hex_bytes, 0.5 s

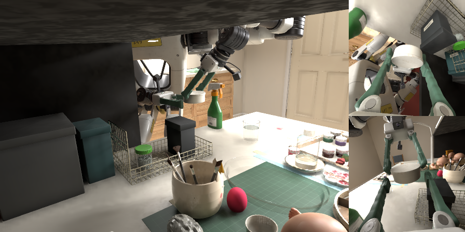R 50 194 904, 77 -1 -63, -63 0 -77, 104. L 66 154 888, -52 77 38, -60 0 -80, 89. Camera 377, -1 27 96, 100 5 0

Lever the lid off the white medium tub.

7FF7FD911800800800296800800800800800800612
